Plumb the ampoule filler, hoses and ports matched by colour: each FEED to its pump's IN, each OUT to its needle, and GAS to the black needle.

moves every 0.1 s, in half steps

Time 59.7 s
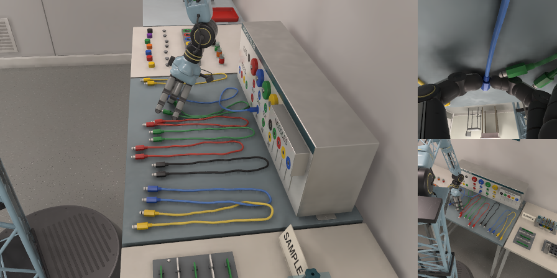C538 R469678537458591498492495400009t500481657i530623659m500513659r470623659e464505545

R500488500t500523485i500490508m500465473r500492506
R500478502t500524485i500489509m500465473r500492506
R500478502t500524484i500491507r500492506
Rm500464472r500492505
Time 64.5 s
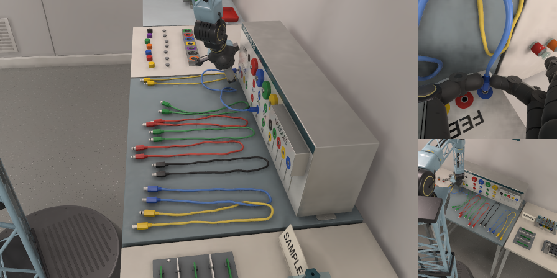C538 R525668575531579552477453585009t500482658i530599675m500514661r470592677e480502517

R513498502r500501500
R512498500i500497501
R512498500t500513492m500478486r500501499
R514500501t500516491m500475484
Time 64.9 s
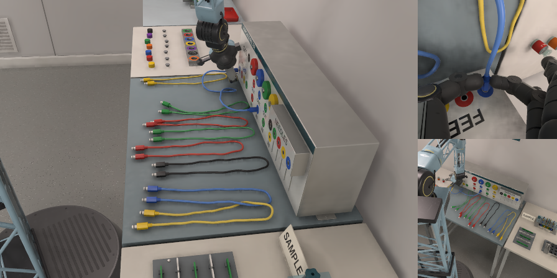C538 R526668575531579552477453585009t500482658i530596676m500514661r470593677e480503516

R519498503t500518489i500499500m500471481
R519498503t500520487m500468477r500501500
Rt500522485m500465473
Rt500524483m500463470
hold
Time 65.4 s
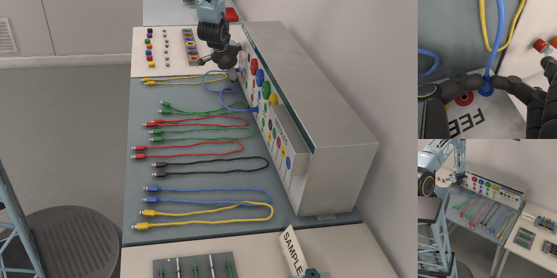C538 R527668575531579552477453585009t500482658i530595676m500514660r470595676e480503515

hold
R511498502t500514492m500477486
R506498501t500501499m500497499
R504498501t500499500m500500501
R500500500m500501500
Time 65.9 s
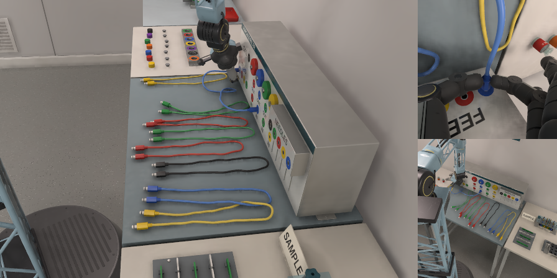C538 R527668575532579552477453585010t500481658i530595676m500515661r470595676e480503515

R492500500t500499500
R482502499t500499500m500500499
R480502502501500496500t500497500m500501499
R485502505502500491500i500502499r500502499
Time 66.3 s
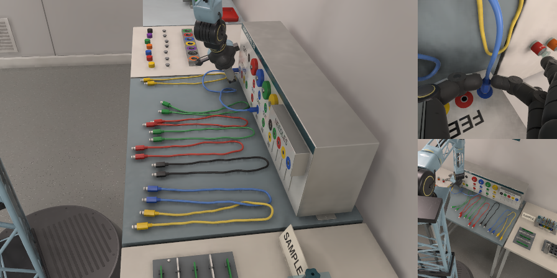C538 R524668575532579553476453585012t500480658i530595676m500515661r470595676e479502518

R493502505t500499500i500515492m500502500r500516492
Rt500502500i500517491r500517491
Ri500516490r500516490
Ri500515489r500513491
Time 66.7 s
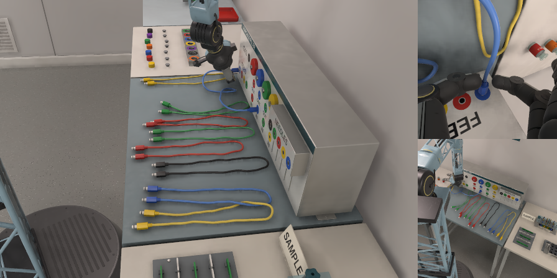C538 R523669576534577553475453585014t500480658i530610668m500517661r470610668e478503521

Ri500513491r500512490
Ri500511492m500499500r500511491
Rt500504500m500495500
R502502498t500505500m500494500
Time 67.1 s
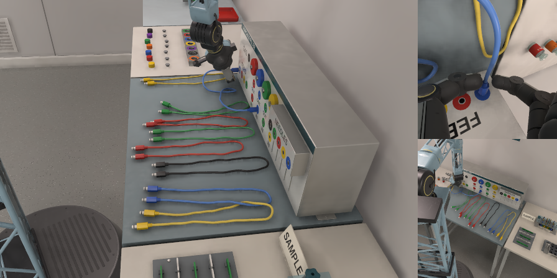C538 R523669576534577553475453585012t500481658i530625657m500516661r470621660e478503521

Rt500505500m500494500
R502500500t500504500m500494500
R507498503t500500499m500497498r500502498
R513496504t500503498i500497502m500494496r500500499
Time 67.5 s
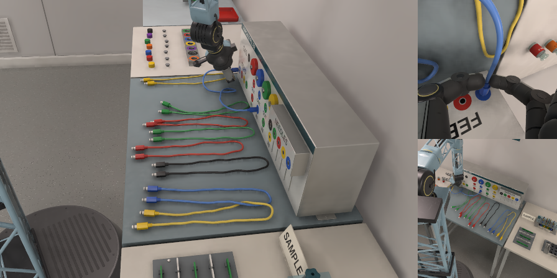C538 R523669576534578553475453585005t500484659i530625657m500512661r470622659e478503521

R519494505t500505497i500493506m500491495r500496504
R523494506i500492506m500491495r500493506
R530492507i500492506m500491496r500492506
R534492508i500492506r500492506
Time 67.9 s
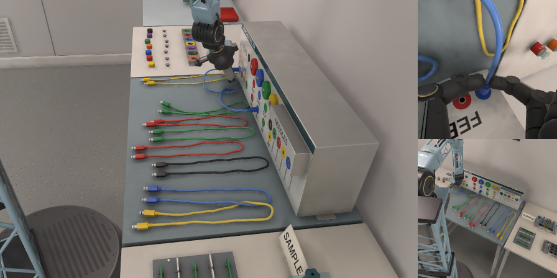C538 R525669576534578553476453585003t500484657i530616664m500511659r470615665e478503520

R536492509i500492505r500494504
R539490511i500492505r500495503
R530492511i500492505r500496502
R516494507i500492505r500495503
